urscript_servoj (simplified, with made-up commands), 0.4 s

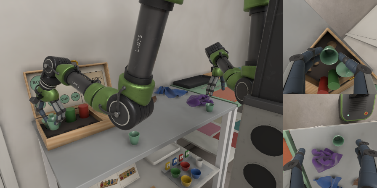R joints 33 -16 131 -32 -90 -130, 299 -431 973, 0 0 -100, 0 100 0, 126, tips 0 -75 146, 12 74 147, -12 74 147. L joints 17 9 101 -14 -72 -159, 552 388 955, 0 0 -100, 79 61 0, 38, tips 0 28 145, 12 -26 147, -12 -29 147. Torso joints 718. Base. Camera -204 505 1290, 75 -58 -32, -62 -79 -1
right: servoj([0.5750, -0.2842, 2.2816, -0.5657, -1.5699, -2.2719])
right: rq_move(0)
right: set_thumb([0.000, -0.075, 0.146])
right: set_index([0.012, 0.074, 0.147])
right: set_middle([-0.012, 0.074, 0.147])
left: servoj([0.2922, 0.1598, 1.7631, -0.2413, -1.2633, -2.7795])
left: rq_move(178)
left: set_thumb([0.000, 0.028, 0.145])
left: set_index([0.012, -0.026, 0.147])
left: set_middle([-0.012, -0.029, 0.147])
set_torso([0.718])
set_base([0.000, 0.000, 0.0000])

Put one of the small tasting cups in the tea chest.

left: servoj([0.2985, 0.1673, 1.6817, -0.2357, -1.1819, -2.7769])
left: rq_move(208)
left: set_thumb([0.000, 0.018, 0.143])
left: set_index([0.012, -0.020, 0.146])
left: set_middle([-0.012, -0.019, 0.145])
set_base([0.000, 0.000, 0.0004])
